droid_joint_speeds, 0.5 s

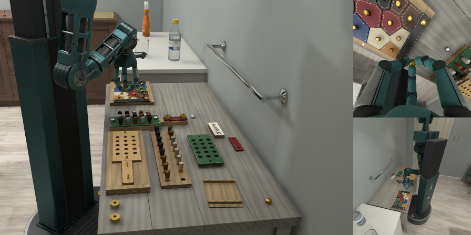R joints -81 -21 140 29 -91 138, 61 205 85, 1 0 -100, 65 -76 1, 11, tips 0 -12 152, 13 7 152, -13 7 152. Torso joints 656. Base. Camera 821 -853 576, -40 81 -43, 89 46 5

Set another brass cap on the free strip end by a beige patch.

[-0.34, -0.06, -0.26, -0.03, 0.32, -0.11, 1.00, 0.000, 0.000, 0.000, 0.000, 0.000, 0.000, 0.000, 0.000, 0.000, 0.000, 0.000, 0.000, 0.000]
